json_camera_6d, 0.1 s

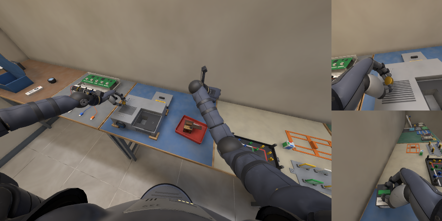R 298 -116 720, 23 -6 97, 95 25 -21, 0, tips 14 34 124, 20 55 126, 6 44 67, -10 40 59, -21 40 54. L -265 -48 680, 51 47 72, -6 86 -51, 17, tips 14 -31 124, 24 -63 126, 6 -62 125, -10 -43 55, -22 -42 51. Base. Head 4 50. Camera 631, 0 -64 -77
{"right": {"position": [0.298, -0.116, 0.720], "rotation": [0.226, -0.968, -0.109, 0.946, 0.245, -0.211], "gripper": 0.000, "thumb": [0.014, 0.034, 0.124], "index": [0.020, 0.055, 0.126], "middle": [0.006, 0.044, 0.067], "ring": [-0.010, 0.040, 0.059], "little": [-0.021, 0.040, 0.054]}, "left": {"position": [-0.265, -0.048, 0.680], "rotation": [0.856, -0.218, -0.470, -0.064, 0.855, -0.514], "gripper": 0.017, "thumb": [0.014, -0.031, 0.124], "index": [0.024, -0.063, 0.126], "middle": [0.006, -0.062, 0.125], "ring": [-0.010, -0.043, 0.055], "little": [-0.022, -0.042, 0.051]}, "base": [0.000, 0.000, 0.000], "head": [0.073, 0.877]}

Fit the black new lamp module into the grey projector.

{"right": {"position": [0.257, -0.116, 0.698], "rotation": [0.117, -0.989, -0.094, 0.984, 0.128, -0.125], "gripper": 0.000, "thumb": [0.019, 0.050, 0.119], "index": [0.020, 0.038, 0.119], "middle": [0.006, 0.044, 0.064], "ring": [-0.010, 0.041, 0.057], "little": [-0.021, 0.040, 0.053]}, "left": {"position": [-0.266, -0.048, 0.680], "rotation": [0.855, -0.218, -0.470, -0.064, 0.856, -0.514], "gripper": 0.002, "thumb": [0.015, -0.047, 0.119], "index": [0.022, -0.057, 0.124], "middle": [0.006, -0.053, 0.121], "ring": [-0.010, -0.043, 0.056], "little": [-0.022, -0.042, 0.051]}, "base": [0.000, 0.000, 0.000], "head": [0.073, 0.876]}
